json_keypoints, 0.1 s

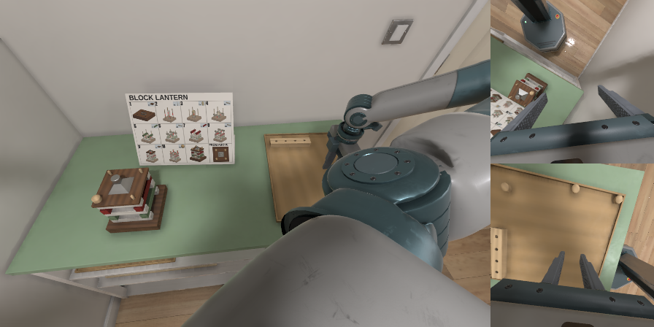R 198 -587 901, 0 0 -100, -76 65 0, 38. L 562 289 1241, 0 0 -100, 0 100 0, 128. Base. Head -46 50. Camera 107 -56 1485, 44 -46 -77, -72 -70 0
{"right": {"points": [198.5, -587.2, 1020.9, 220.5, -605.6, 900.8, 176.1, -567.8, 901.1]}, "left": {"points": [561.9, 289.2, 1361.1, 561.6, 363.2, 1241.1, 561.7, 215.2, 1241.1]}, "base": [0.0, 0.0, 0.000], "head": [-0.802, 0.879]}

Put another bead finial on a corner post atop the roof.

{"right": {"points": [152.0, -642.2, 1000.9, 173.7, -662.0, 881.0, 129.3, -624.1, 880.9]}, "left": {"points": [561.6, 289.1, 1361.1, 561.5, 363.1, 1241.0, 561.5, 215.1, 1241.1]}, "head": [-0.801, 0.879]}
